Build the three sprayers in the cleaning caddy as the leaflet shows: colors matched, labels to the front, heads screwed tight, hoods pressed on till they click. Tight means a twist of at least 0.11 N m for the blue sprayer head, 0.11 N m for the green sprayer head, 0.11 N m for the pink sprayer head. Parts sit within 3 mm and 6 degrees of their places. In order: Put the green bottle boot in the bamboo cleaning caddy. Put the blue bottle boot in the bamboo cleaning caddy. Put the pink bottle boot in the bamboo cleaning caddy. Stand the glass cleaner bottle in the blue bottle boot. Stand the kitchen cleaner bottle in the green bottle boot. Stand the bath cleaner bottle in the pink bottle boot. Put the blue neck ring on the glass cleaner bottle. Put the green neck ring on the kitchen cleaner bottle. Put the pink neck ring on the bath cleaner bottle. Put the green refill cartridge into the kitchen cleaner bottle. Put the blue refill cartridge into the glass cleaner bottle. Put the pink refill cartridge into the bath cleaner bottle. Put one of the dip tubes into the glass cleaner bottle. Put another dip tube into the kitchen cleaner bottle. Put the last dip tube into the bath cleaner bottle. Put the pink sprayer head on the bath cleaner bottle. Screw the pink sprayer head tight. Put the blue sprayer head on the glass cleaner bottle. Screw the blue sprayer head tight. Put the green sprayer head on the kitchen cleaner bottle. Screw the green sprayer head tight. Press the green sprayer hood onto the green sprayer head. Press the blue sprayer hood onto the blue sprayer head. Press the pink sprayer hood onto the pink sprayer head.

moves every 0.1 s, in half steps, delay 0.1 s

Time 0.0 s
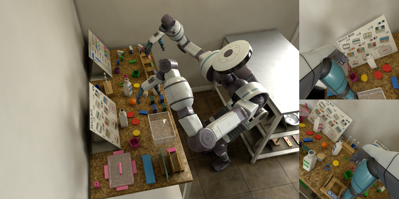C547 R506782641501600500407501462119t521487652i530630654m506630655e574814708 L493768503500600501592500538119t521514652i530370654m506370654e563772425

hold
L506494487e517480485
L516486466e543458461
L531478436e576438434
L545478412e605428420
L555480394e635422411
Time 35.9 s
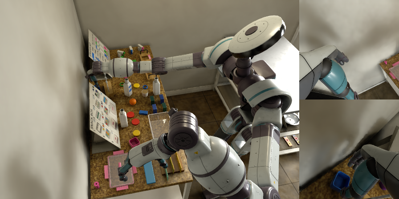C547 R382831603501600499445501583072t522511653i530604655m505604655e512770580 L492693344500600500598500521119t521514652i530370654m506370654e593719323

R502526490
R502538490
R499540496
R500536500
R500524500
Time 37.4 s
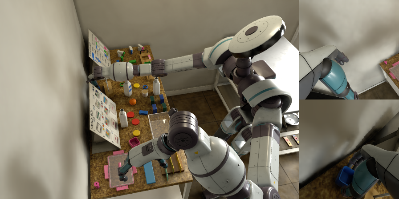C547 R382841601501600499445501583060t522518653i530599655m505597655e512772576 L492693344500600500598500521119t521514652i530370654m506370654e592719323

Rt500504500i500495500m500494500
Rt499499500i500494500m500499500
R500498500t499500500i500499500m500499500
Rt500508499i500497499m501497499
R500484500t501516498i500494498m501495498
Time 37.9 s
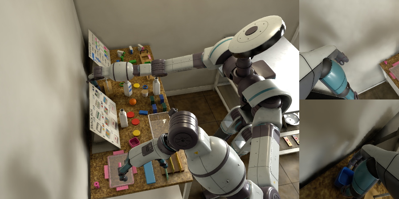C547 R382841601501600499445501583056t521517653i530594655m505593655e512772576 L492693344500600500598500521119t521514652i530370654m506370654e593719323

R502464500t502518497i500490498m500494498e507494519
R502434502t501517498
R505406505500498500500t501517498i500489499m500493499
R509386510500496500500
R515374517500494500500
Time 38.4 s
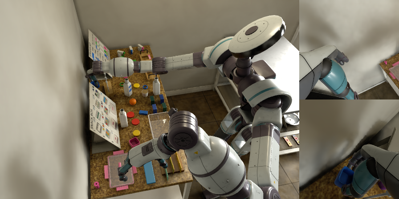C547 R382825602500600500444500583053t522520653i530593654m506593655e513770581 L492693344500600500598500521119t521514652i530370654m506370654e593719323

R523374530498490498500
R535378544498486498500e526476571
R551396559498480498500e544484589
R568416575498474498500e563494604
R585450583498470498500e584504614
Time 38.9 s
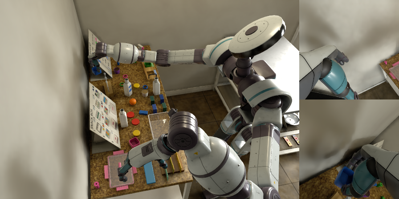C547 R391795612500600500434500575053t522520653i530593655m506593655e520766598 L492693344500600501598500521119t521514652i530370654m506370654e593719323

R597480587498466500500e604508617
R600504582498466500500e615506611
R597518573498468498500
R591526562496470497500
R581524548496474497500e599474584
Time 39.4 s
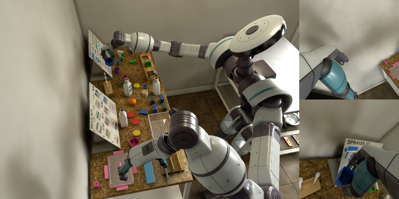C547 R416793632500600501415500553053t522520653i530593655m506593655e546768626 L492693344500600500598500521119t521514652i530370654m506370654e593719323

R571520538498478500500e589466572
R567520534498478500500
R566518531496480499500e575480545
R566518528496480497500e569510526
R565518523498480498500e562542506
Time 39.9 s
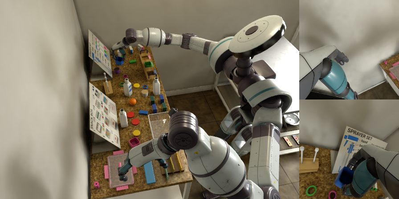C547 R434798641500600500407500535053t522520653i530593655m506593655e570761642 L492693344500600501598500521119t521514652i530370654m506370654e593719323

R565516523498480500500e558560494
R579522526498478498500e563588476
R601530527500472498500e577602466
R620536524500468498500t502518497m500493498e596584474
R628538520500466498500e608554486
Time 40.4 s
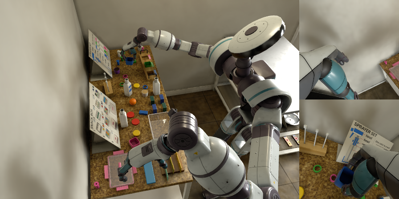C547 R456804647500600500401500514053t522520653i530593655m506593655e587779639 L492693344500600501598500521119t521514652i530370654m506370654e593719323

R630542514498466498500e610542486
R625552507498466498500
R611560501498470498500
R594566496499476496500
R572568496499482496500
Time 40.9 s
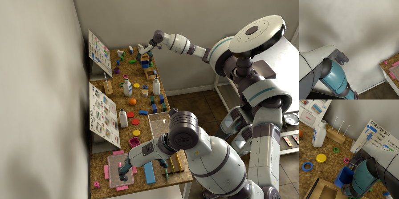C547 R487816649499600500401499486052t522520653i530593655m506592655e615792634 L492693344500600501598500521119t521514652i530370654m506370654e593719323

R549566496498488498500
R531558499498492498500
R514548498
R504530499
R502514498
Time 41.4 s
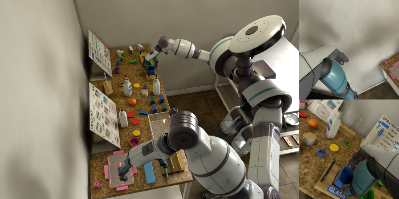C547 R497830648501600499402500478052t522520653i530593655m506592655e626797628 L492693344500600500598500521119t521514652i530370654m506370654e593719323

hold
hold
R500500500
R498502500500498500500
R494502501502496500500
R494502501502494500500
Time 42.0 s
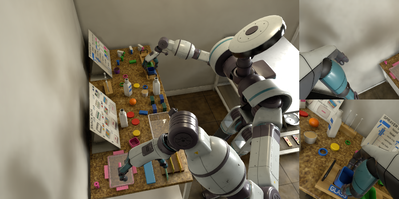C547 R497831648501600499403501477052t522520653i530593655m506592655e626798628 L492693344500600500598500521119t521514652i530370654m506370654e593719323

R494502499502494500500
R494504499
R496504499500498500500
R500504500
R500504500
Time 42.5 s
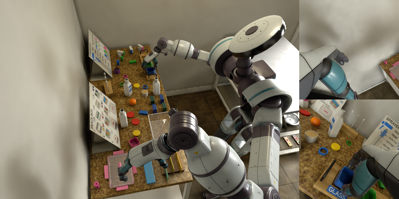C547 R496832648501600500404501474052t522520653i530593655m506592655e625797629 L492693344500600500598500521119t521514652i530370654m506370654e593719323

R500506500
R500506500
R500506500
R500504500
R500506500
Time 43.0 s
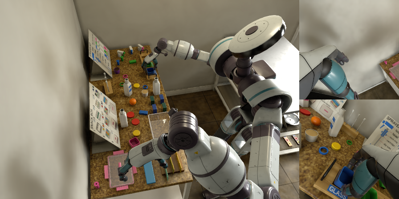C547 R496833648501600500404501474052t523520653i530593655m506592655e625797628 L492693344500600500598500521119t521514652i530370654m506370654e593719323

R500510500
R500510500
R500510500
R500508500
R500508500
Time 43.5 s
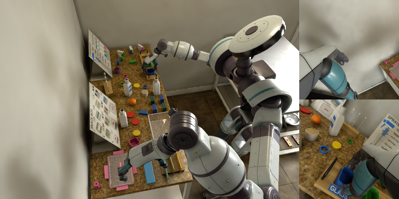C547 R496836648501600500404501474052t523520653i530593655m506592655e625798628 L492693344500600500598500521119t521514652i530370654m506370654e593719323

R500510500
R500510500t500517497
R500508500
R500506500
R500504500
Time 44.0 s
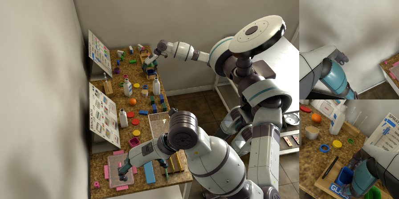C547 R496838648501600500404501474053t523520653i530593655m506592655e625799627 L492693344500600500598500521119t521514652i530370654m506370654e593719323

R500504500
hold
hold
R500500500
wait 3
Rt500511499i500494499m500496499
Rt500502500i500499500m500499500
Rt500499500i500501500m500501500
hold
Rt500499500i500501500m500501500
Ri500501500m500501500
Rt500496500i500504500m500504500
Rt500493500i500508500m500509500
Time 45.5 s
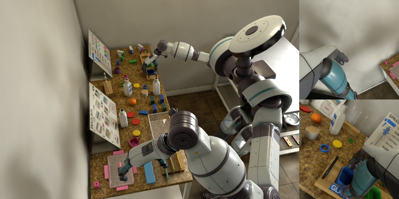C547 R496838648501600500404501474057t522517653i530595655m505594655e625799627 L492693344500600500598500521119t521514652i530370654m506370654e593719323

Rt499493500i500509500m500509500
Rt499497500i500506500
hold
hold
R500490500t500501500
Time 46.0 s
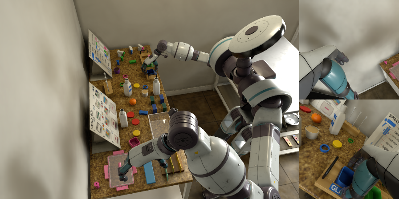C547 R496838648501600500404501474073t522511653i530604655m505604655e625799627 L492693344500600500598500521119t521514652i530370654m506370654e593719323

R500462500
R498426498
R498394489
R496378477500498500500
R495374459
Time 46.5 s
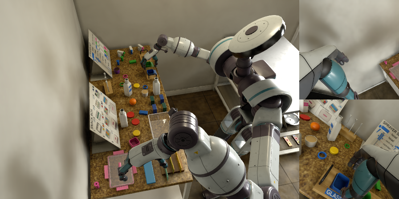C547 R495821646500600500404500474072t522512653i530604655m505604655e624795631 L492692344500600500598500521119t521514652i530370654m506370654e593719323

R492384438498496498500
R489404411498494498500
R484432390498494498500
R481462373500494500500
R480488365498492500500
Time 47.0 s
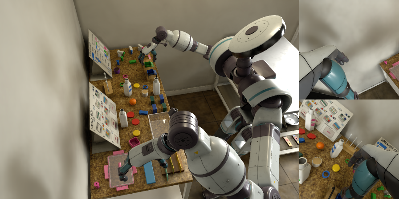C547 R492797626501600501405501470072t522512653i530604655m505604655e618787637 L492693344500600500598500521119t521514652i530370654m506370654e593719323

R483508363498492500500
R483518363498492500500
R483524363498492500500
R481522363498492502500
R481522363498494502500e441510488
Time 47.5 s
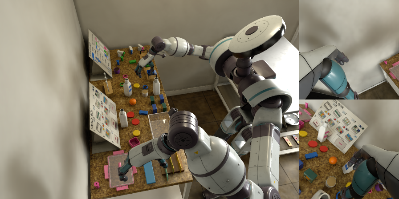C547 R487799590502600501407502463072t522512653i530604655m505604655e608786638 L492693344500600500598500521119t521514652i530370654m506370654e593719323

R481522363498492502500e432514480
R481524363498492502500e425518473
R481524361498492502500e421524464
R481524363498492502500e417538449
R481522363498492502500e418548433
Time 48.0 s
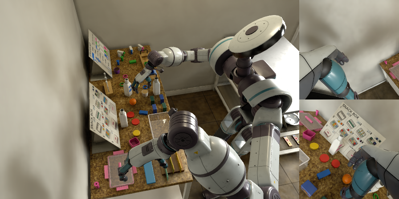C547 R481805555501600501409502458072t522512653i530604655m505604655e589788633 L492693344500600500598500521119t521514652i530370654m506370654e593719323

R481522361498492500500
R481520361498492500500
R481522361498492502500
R481524363498494502500
R483522363498494502500
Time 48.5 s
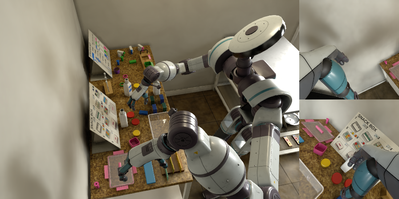C547 R475811519502600501413502452072t522512653i530604655m505604655e567801613 L492693344500600500598500521119t521514652i530370654m506370654e593719323

R483524363498492502500
R482526365500492502500
R483532371500492502500
R485536384
R486542402498494502500
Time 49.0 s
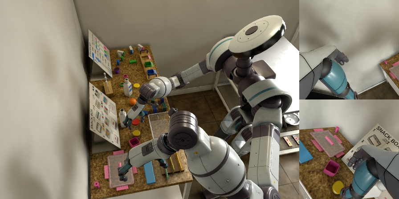C547 R470818485502600501416502446072t522512653i530604655m505604655e552810586 L492693344500600500598500521119t521514652i530370654m506370654e593719323

R490546425
R493548448
R497546469
R498536487500498500500
R500520498
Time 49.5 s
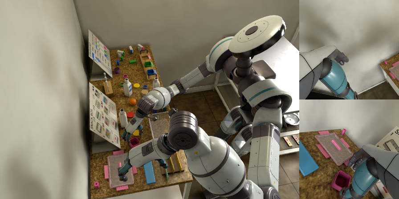C547 R468829469501600500417501444072t522512653i530604655m505604655e549815572 L492693344500600500598500521119t521514652i530370654m506370654e593719323

hold
hold
hold
R496516499498502502500
R494532501
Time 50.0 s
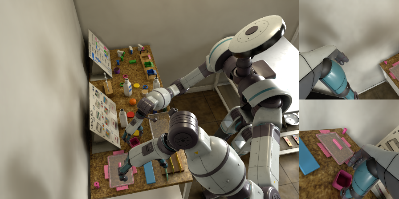C547 R468830469501600500417501444072t522512653i530604655m505604655e550815572 L492693344500600500598500521119t521514652i530370654m506370654e593719323

R496540501
R498534500
R502528500
R502522500
R500512500
